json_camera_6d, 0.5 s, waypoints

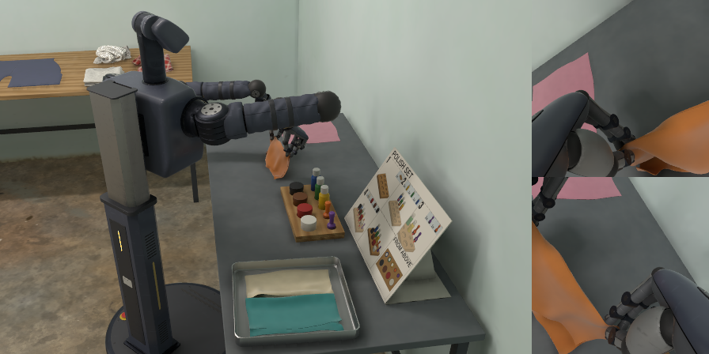R 94 -90 2065, -14 89 43, 79 -16 60, 0, tips 17 33 124, 24 45 124, 6 43 124, -10 43 56, -22 42 51. L 39 -163 2234, -14 89 43, -93 2 -36, 0, tips 15 -34 125, 25 -49 125, 8 -49 126, -10 -43 56, -22 -42 51. Base. Camera 1070, -1 -86 -50
{"right": {"position": [0.094, -0.090, 2.065], "rotation": [-0.600, -0.422, 0.680, 0.787, -0.160, 0.596], "gripper": 0.000, "thumb": [0.017, 0.033, 0.124], "index": [0.024, 0.045, 0.124], "middle": [0.006, 0.043, 0.124], "ring": [-0.010, 0.043, 0.056], "little": [-0.022, 0.042, 0.051]}, "left": {"position": [0.039, -0.163, 2.234], "rotation": [0.328, 0.452, -0.829, -0.934, 0.023, -0.357], "gripper": 0.000, "thumb": [0.015, -0.034, 0.125], "index": [0.025, -0.049, 0.125], "middle": [0.008, -0.049, 0.126], "ring": [-0.010, -0.043, 0.056], "little": [-0.022, -0.042, 0.051]}, "base": [0.000, 0.000, 0.000]}

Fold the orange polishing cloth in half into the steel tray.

{"right": {"position": [0.086, -0.089, 2.060], "rotation": [-0.599, -0.429, 0.676, 0.780, -0.121, 0.614], "gripper": 0.000, "thumb": [0.017, 0.051, 0.117], "index": [0.021, 0.038, 0.121], "middle": [0.005, 0.038, 0.120], "ring": [-0.010, 0.043, 0.056], "little": [-0.022, 0.041, 0.051]}, "left": {"position": [0.020, -0.161, 2.225], "rotation": [0.329, 0.448, -0.831, -0.927, -0.012, -0.374], "gripper": 0.000, "thumb": [0.017, -0.059, 0.116], "index": [0.020, -0.039, 0.121], "middle": [0.005, -0.037, 0.120], "ring": [-0.011, -0.043, 0.056], "little": [-0.021, -0.041, 0.052]}, "base": [0.000, 0.000, 0.000]}
